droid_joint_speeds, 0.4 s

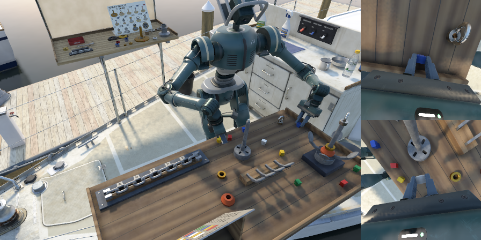R joints 54 54 -44 91 -95 91 -47, 504 -284 118, 9 35 -93, 97 -24 0, 23. L joints 36 43 -36 99 -111 92 -48, 464 219 28, 3 -32 -95, -99 -12 0, 23. Torso joints 429. Base. Camera 1201 -714 913, -73 23 -64, 32 95 -3

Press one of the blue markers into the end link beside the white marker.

[0.00, 0.00, 0.00, 0.00, 0.00, 0.00, 0.00, 1.00, 0.28, -0.10, -0.04, 0.04, 0.13, 0.26, 0.01, 1.00, 0.000, 0.000, 0.000, 0.000]
